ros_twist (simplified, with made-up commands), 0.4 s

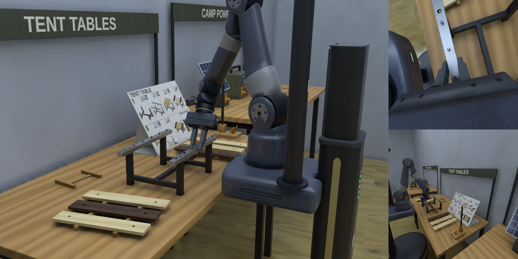R 314 28 134, -2 51 -86, 100 3 -1, 21. Base. Camera -315 1261 563, 44 -86 -26, -89 -46 0

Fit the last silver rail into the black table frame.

twist: {linear: {x: 0.000, y: 0.000, z: -0.001}, angular: {x: 0.01, y: 0.00, z: 0.00}}
gripper: {position: 0.038}
cmd_vel: {linear: {x: 0.000, y: 0.000}, angular: {z: 0.000}}
